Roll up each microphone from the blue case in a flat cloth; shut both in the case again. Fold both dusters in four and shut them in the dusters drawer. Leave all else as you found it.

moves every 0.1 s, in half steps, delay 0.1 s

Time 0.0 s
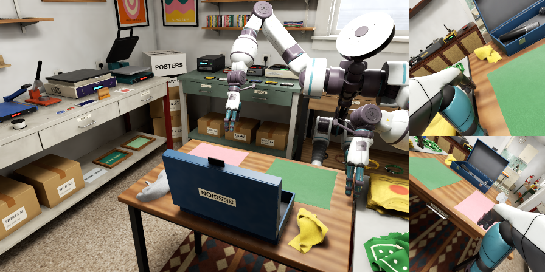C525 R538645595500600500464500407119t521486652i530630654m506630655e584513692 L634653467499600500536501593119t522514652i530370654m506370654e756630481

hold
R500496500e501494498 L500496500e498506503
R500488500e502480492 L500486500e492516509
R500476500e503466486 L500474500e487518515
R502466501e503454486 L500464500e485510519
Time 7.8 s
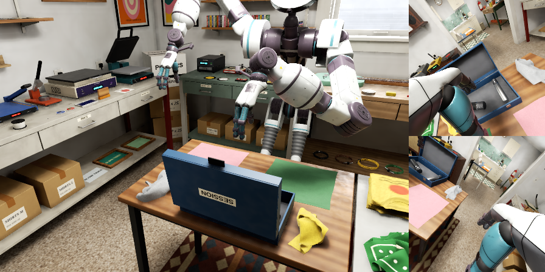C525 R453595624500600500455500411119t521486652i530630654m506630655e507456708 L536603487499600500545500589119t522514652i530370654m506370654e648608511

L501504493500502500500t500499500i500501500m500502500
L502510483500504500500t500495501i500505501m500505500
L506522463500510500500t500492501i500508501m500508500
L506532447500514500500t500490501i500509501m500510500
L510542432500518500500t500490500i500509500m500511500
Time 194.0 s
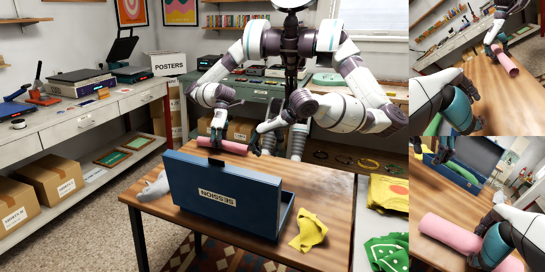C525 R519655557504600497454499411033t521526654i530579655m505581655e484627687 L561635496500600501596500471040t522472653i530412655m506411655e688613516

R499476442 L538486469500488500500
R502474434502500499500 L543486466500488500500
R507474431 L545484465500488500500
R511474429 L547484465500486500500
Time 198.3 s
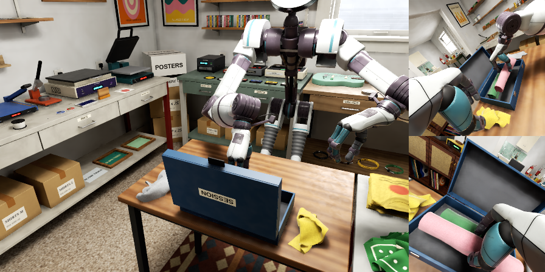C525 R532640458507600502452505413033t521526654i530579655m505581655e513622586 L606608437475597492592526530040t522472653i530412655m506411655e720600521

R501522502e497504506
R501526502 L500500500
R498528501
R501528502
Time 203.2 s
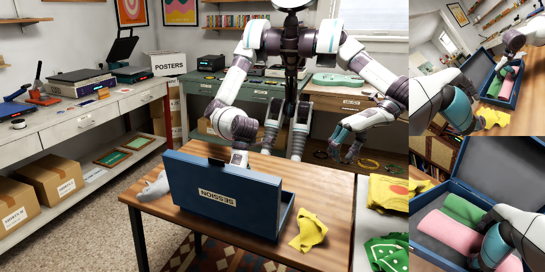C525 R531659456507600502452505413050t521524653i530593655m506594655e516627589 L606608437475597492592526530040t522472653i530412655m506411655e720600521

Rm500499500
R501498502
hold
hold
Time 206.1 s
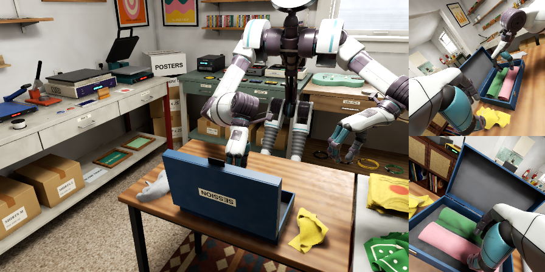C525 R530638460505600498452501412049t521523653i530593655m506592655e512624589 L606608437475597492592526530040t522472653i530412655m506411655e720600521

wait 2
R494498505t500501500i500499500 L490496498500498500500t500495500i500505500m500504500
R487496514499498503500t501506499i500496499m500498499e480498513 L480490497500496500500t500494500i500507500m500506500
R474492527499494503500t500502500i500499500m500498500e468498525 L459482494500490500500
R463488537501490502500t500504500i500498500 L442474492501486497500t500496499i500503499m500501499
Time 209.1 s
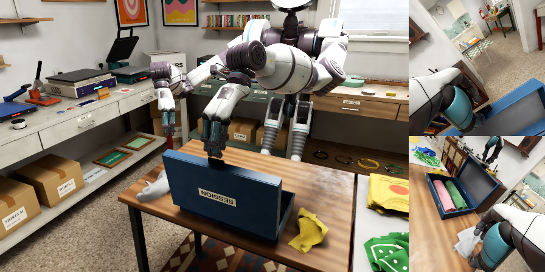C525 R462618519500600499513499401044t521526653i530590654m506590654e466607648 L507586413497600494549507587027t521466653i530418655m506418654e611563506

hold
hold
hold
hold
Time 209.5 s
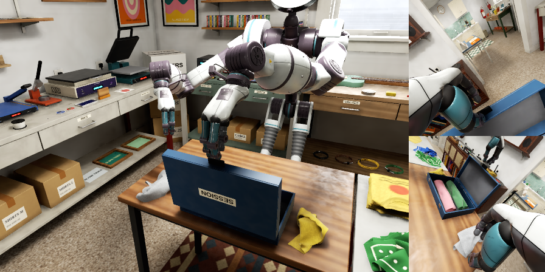C525 R462617519500600499513499401044t521526653i530590654m506590654e466606649 L507586413497600494548507587027t521466653i530418655m506418654e610562506

hold
L502502499
L499504498
L499508498
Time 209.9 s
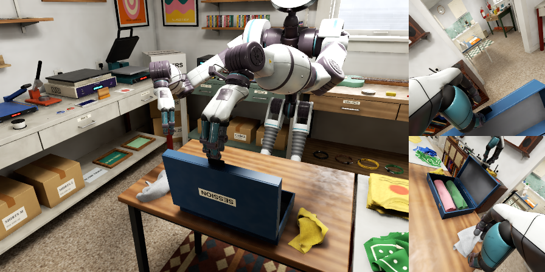C525 R462617519500600499513499401044t521526653i530590654m506590654e466606649 L507586413497600494548507587027t521466653i530418655m506418654e610563506

L497510499
L499512498
L499512498
L501512497
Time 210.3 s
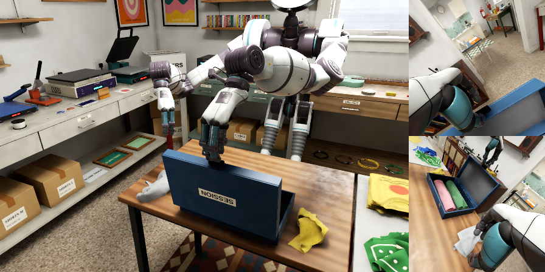C525 R462618519500600499513499401044t521526653i530590654m506590654e466606649 L507588412497600494548507587027t521466653i530418655m506418654e610563507

L500514500
L499512498
L499512498
L499512498502500499500
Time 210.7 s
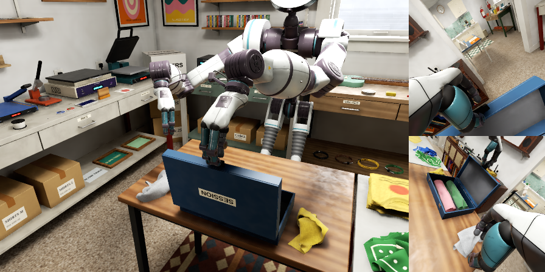C525 R462617519500600499513499401044t521526653i530590654m506590654e466606649 L507591412497600494548507587027t521466653i530418655m506418654e610564507

L500512500
L500510500
L499510498
L499510498
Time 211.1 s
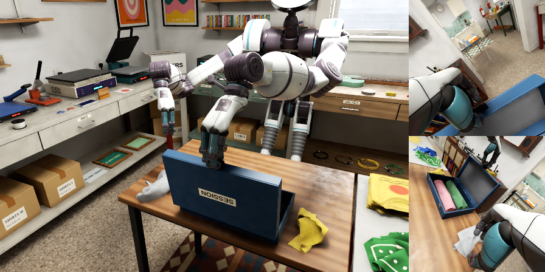C525 R462617519500600499513499401044t521526653i530590654m506590654e466606649 L506593412497600495548506587027t521466653i530418655m506418654e609565507

hold
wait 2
L501502502
L503500505
L508500512
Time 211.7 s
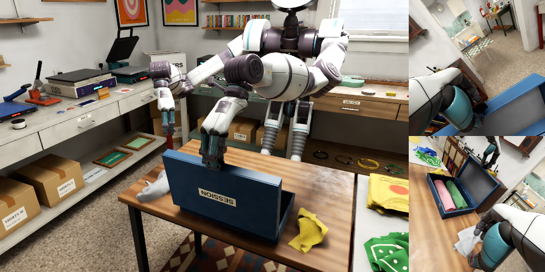C525 R462617519500600499513499401044t521526653i530590654m506590654e466606649 L506594412497600495548506587027t521466653i530418655m506418654e609565507

L511498517498502501500
L513498520
L513494525498500501500
L516494526498500501500
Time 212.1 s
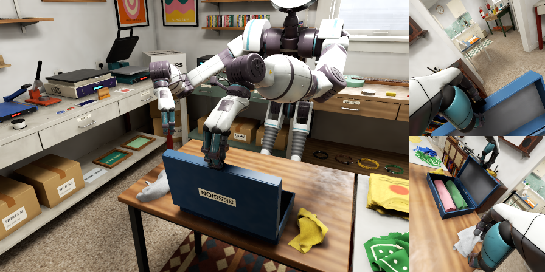C525 R462618519500600499513499401044t521526653i530590654m506590654e466606649 L508594415497600494549507587027t521466653i530418655m506418654e614570506

L514496527496500502500
L516496526496500502500e536522491
L514498527496500502500e536522491
L516498526496500502500m500501500
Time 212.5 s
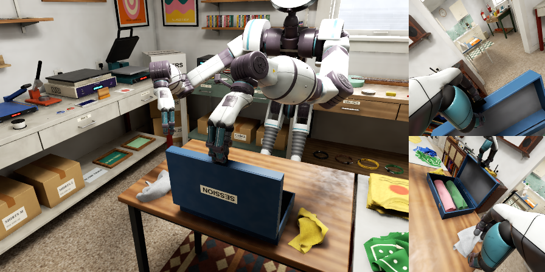C525 R462618519500600499513499401044t521526653i530590654m506590654e466606649 L511593420495600491548510587028t521466653i530418655m506418655e621576504

R500500500 L514502527495500503500
L516498526495500503500
L514498527495500503500
L516500528495500503500
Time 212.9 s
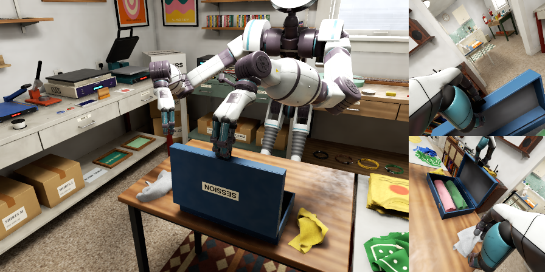C525 R462617519500600499513499401044t521526653i530590654m506590654e466607649 L514592425493599487548515586027t521466653i530418655m506418655e628581503

L516502528495500503500
L516504526493500504500
L515508524493500504500
L514508527494500505500
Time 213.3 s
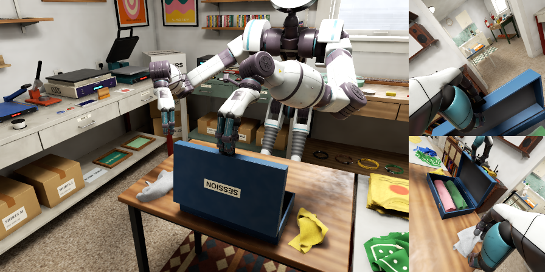C525 R462617519500600499513499401044t521526653i530590654m506590654e466607649 L517593430491598482548520586027t521466653i530418655m506418655e635587503

L514508527493500504500
L514508527493500504500
L514508527493502504500
L515508524495502503500e530516502
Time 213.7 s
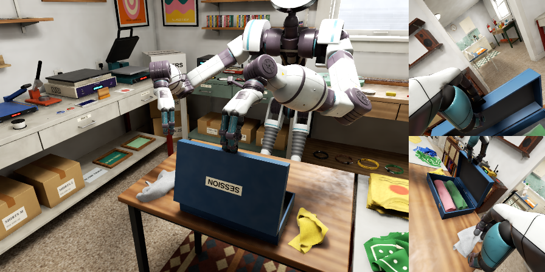C525 R462617519500600499513499401044t521526653i530590654m506590654e466607649 L520594435488597477547526584027t521466653i530418655m506418655e641593504

L513506520495500503500
L507504514
L505506509498500501500
hold
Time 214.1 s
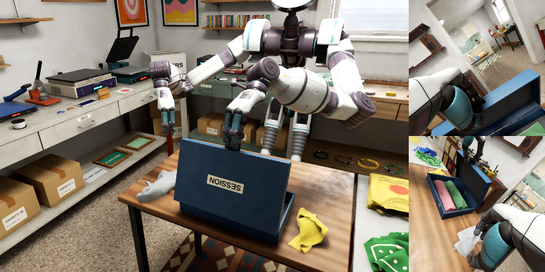C525 R462617519500600499513499401044t521526653i530590654m506590654e466606649 L522595439486595473547530583027t521466653i530418655m506418655e646596505

L501502502500500500500
hold
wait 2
L501502502
L503504505498500501500
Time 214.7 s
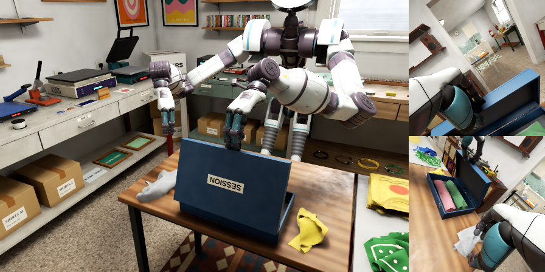C525 R462617519500600499513499401044t521526653i530590654m506590654e466606649 L522595440485595473547531583027t521466653i530418655m506418655e646596505

L507508514495500503500
L511512521493500504500
L514516527492500506500
L516518528492500506500
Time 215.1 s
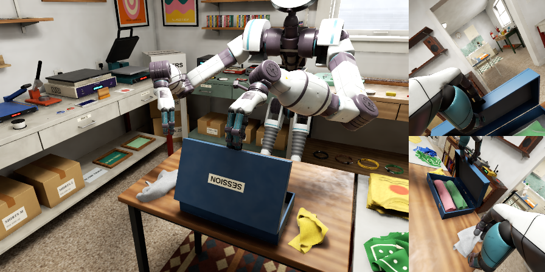C525 R462617519500600499513499401044t521526653i530590654m506590654e466606649 L524596443483594469546535582027t521466653i530418655m506418655e649599506

L516520528491500505500
L515522528491500505500
L515524528491500505500e531524511
L516526526493500504500e532524510
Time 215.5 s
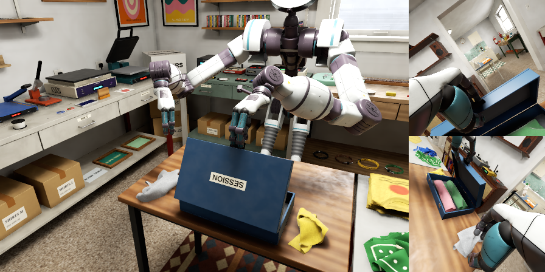C525 R462617520500600499513499401044t521526653i530590654m506590654e466606649 L527599448479590463544543579027t521466653i530419655m506418655e655605508

L515528524493500504500i500499500e529524512
L514530527493500504500i500499500e528528515
L513532525491500505500
L512532523491500505500
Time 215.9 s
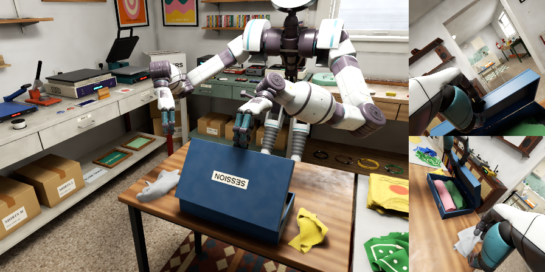C525 R462617520500600499513499401044t521526653i530590654m506590654e466606649 L530603454476587457542549576026t521466653i530420654m506419655e662610511

L511534521491500505500i501497501m500499500
L511536521492500502500i501496501
L510536520492500502500
L510538520493498504500i500495501
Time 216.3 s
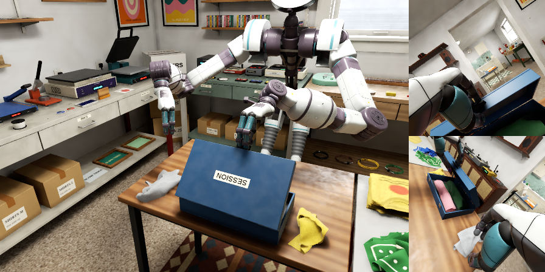C525 R463617520500600499513499401044t521526653i530590654m506590654e466606649 L533608459473583451541556572026t521466653i530421654m506418654e667616515

L509540518493498504500
L506542517493500504500i500494502e522522520
L507542514494500501500
L506542512494500501500i500493502
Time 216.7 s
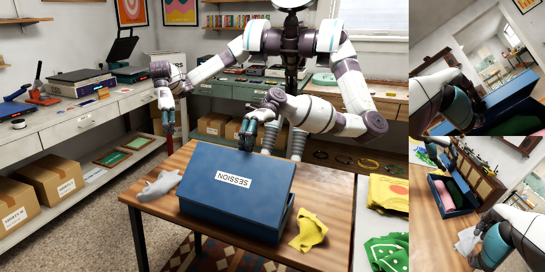C525 R462617520500600499513499401044t521526653i530590654m506590654e466606649 L535613463470579446538562569027t521466653i530420654m506418654e672622519

L508540512493500504500
L509538513491500505500
L509538513491500505500
L508538512493498504500e515522521
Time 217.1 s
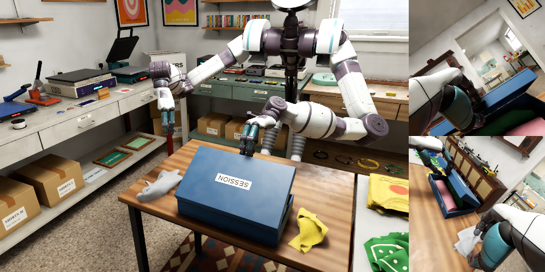C525 R462617520500600499513499401044t521526653i530590654m506590654e466606649 L537620467467575442537566565028t521466653i530417655m506418654e677626524

L507540510493498504500e515520521
L506540508493498504500i500497501e514520522
L505540506493500504500
L505540506493500504500
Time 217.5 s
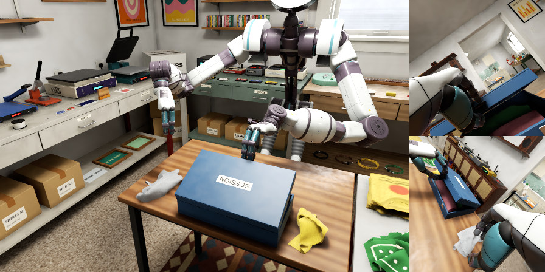C525 R462617520500600499513499401044t521526653i530590654m506590654e466606649 L538626469465570438534571562027t521466653i530419655m506418654e680631529

L505538504493500504500
L503534505493498504500i500494501
L501524502
L500518500
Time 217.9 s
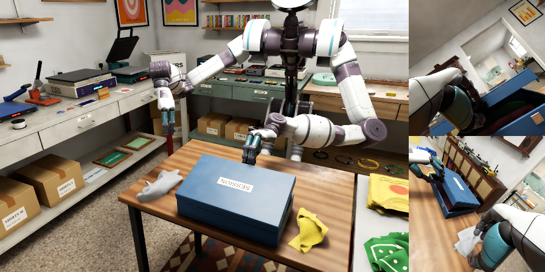C525 R462617519500600499513499401044t521526653i530590654m506590654e466606649 L539633471463566435532575558027t521466653i530419655m506418654e683635534

L500506496498500501500
hold
hold
L497502495
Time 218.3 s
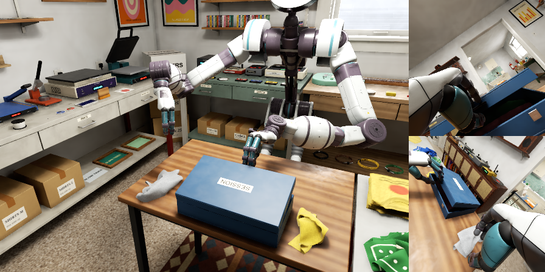C525 R462617520500600499513499401044t521526653i530590654m506590654e466606649 L539634472463565434532576557027t521466653i530419654m506418654e683636535

Li500494501
hold
L498504496
L499504498502498499500
L501506502i500494502
L502506504e499498498
L502508504500498500500
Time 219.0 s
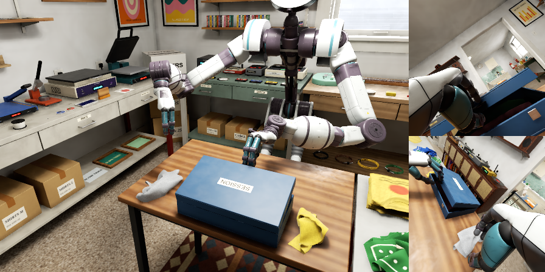C525 R462617519500600499513499401044t521526653i530590654m506590654e466606649 L540634472463566434532575558028t521466653i530418655m506418654e683636535

L501508502
L501510502i500497500
L501512502i500498500
L501512502i500499500
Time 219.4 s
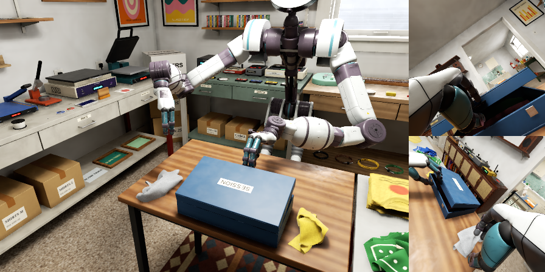C525 R462617519500600499513499401044t521526653i530590654m506590654e466606649 L540636473464566434531575558029t521466653i530415656m506418654e684637536

L501512502i500499500
L501510502i500500499
L501512502
L501512502i500501500
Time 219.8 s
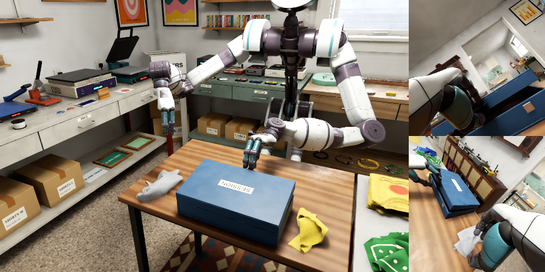C525 R462617519500600499513499401044t521526653i530590654m506590654e466606649 L540638473464566434531575558028t521466653i530416655m506418654e684638537

L502514504i500502500
L502512504
L502512504
L501512502
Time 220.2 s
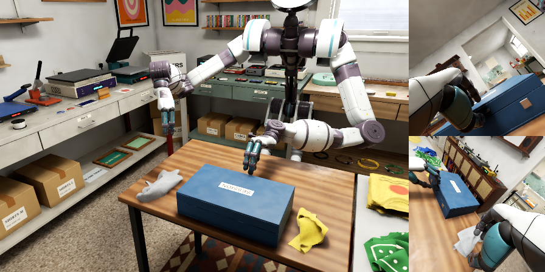C525 R462617519500600499513499401044t521526653i530590654m506590654e466606649 L541641474464566434531575558028t521466653i530418655m506418654e684639538

L501514502e502500499
L501512502
L501510502
L501512502
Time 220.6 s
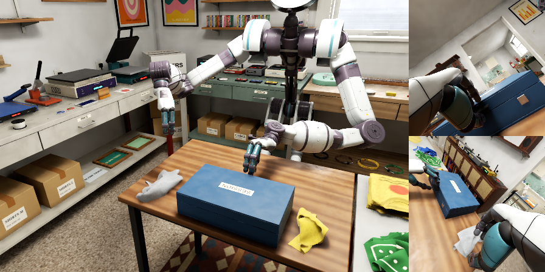C525 R462617519500600499513499401044t521526653i530590654m506590654e466607649 L541643474464566434531575558028t521466653i530418655m506418654e685639539

L501512502
L501512502
L501512502
L500512500
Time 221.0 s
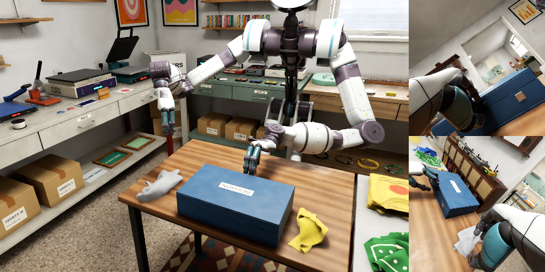C525 R462617519500600499513499401044t521526653i530590654m506590654e466606649 L541646475464566434531575558028t521466653i530418655m506418654e685640540

L500512500
L500510500
L500510500
L500510500i500501500m500502500
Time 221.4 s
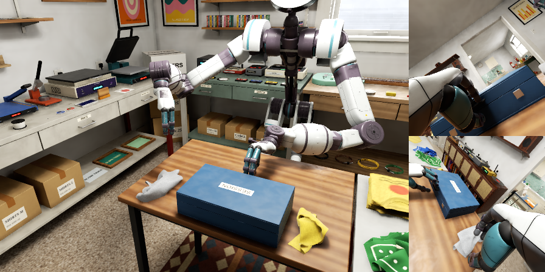C525 R462617519500600499513499401044t521526653i530590654m506590654e466606649 L541647475464566434531576558028t521466653i530418655m506417655e685640541

hold
L499500498
Lm500504499
Li500502500
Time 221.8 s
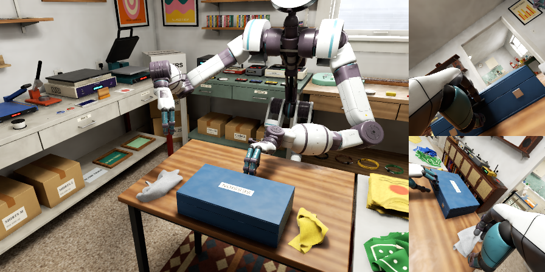C525 R462617520500600499513499401044t521526653i530590654m506590654e466606649 L541648475464565433531576557029t521466653i530417655m506416655e685641541

Lm500503499
hold
hold
L503502505t500503500i500498499m500500499
L505498513t500506500i500494499m500496499
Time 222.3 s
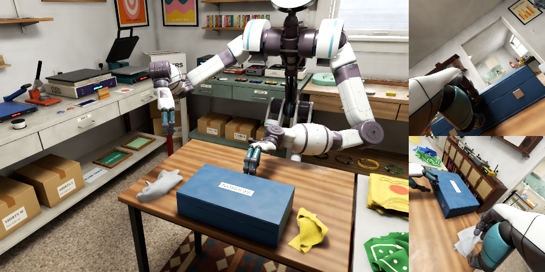C525 R462617519500600499513499401044t521526653i530590654m506590654e466606649 L541647475464566434531576558028t521466653i530418655m506418655e685641541

L505494527502502499500t500506500i500493499m500495499
L502488539501508497500i500495500m500495500
L495488547503514496500i500499501m500497501
L487488549505520497500m500499501e521482485
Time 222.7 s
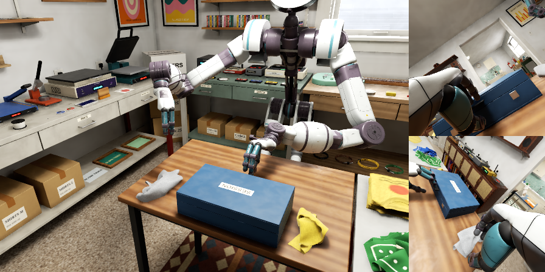C525 R462617519500600499513499401044t521526653i530590654m506590654e466606649 L542646481463566435534575557040t521472653i530411654m506412654e687641542

L476490549505526497500
L468490548505530497500
L462496544506532495500
L457494538506532495500e498468461
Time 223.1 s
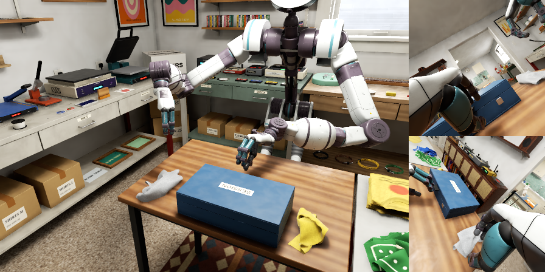C525 R462617519500600499513499401044t521526653i530590654m506590654e466606649 L536644491454569445545572553040t521472653i530412655m506412654e690638539

L450498535506532495500e489466456
L447500532506532495500e482464456
L446500530506532495500e477462456
L447498528506530495500e473458453
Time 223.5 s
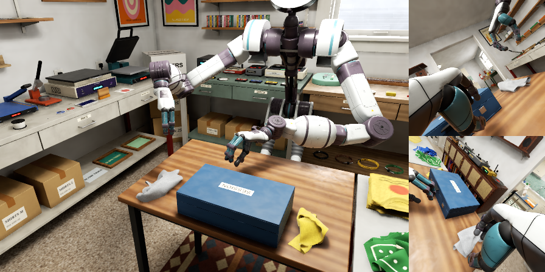C525 R462617519500600499513499401044t521526653i530590654m506590654e466607649 L526644499447573458559568544040t521472653i530412655m506412654e688632531

L451502527506528495500
L456500525504526495500
L468500517504520495500
L479500511504512498500
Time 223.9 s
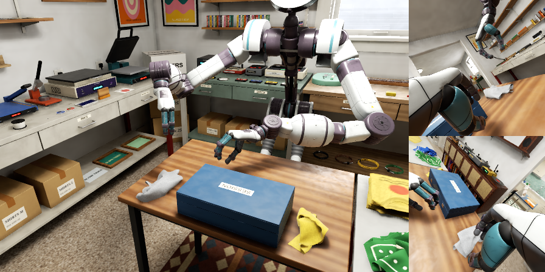C525 R462617519500600499513499401044t521526653i530590654m506590654e466606649 L517645504443576470568565534040t521472653i530412655m506412654e682625523

hold
L496500502
hold
hold
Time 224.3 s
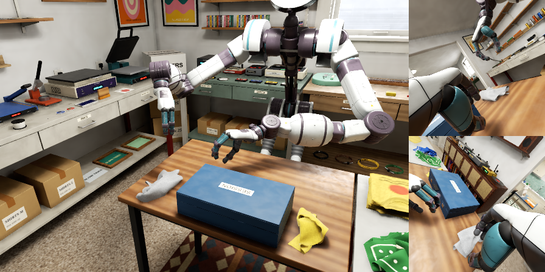C525 R462617519500600499513499401044t521526653i530590654m506590654e466606649 L515644505442577472570564533040t521472653i530412655m506412654e680623521

hold
R499504498500496500500t500504500i500497500m500497500
R501508497500492500500t500505500i500496500m500495500
R503516494500486500500t500505500i500496500m500495500
R504524491500480500500t501500500i500501500m499500500
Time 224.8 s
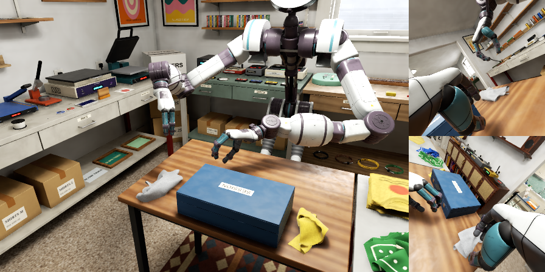C525 R462618519500600499517499401037t521530653i530587654m506586654e466607648 L515644505442577473570564533040t521472653i530412655m506412654e680622521

R505532488500474500500t500505499i500497499m500499499
R504534487500470500500t499500500i500499500m500499500
R504536487500468500500t500501500m500499500
R504536487500466500500t501508498i500496499m500497499
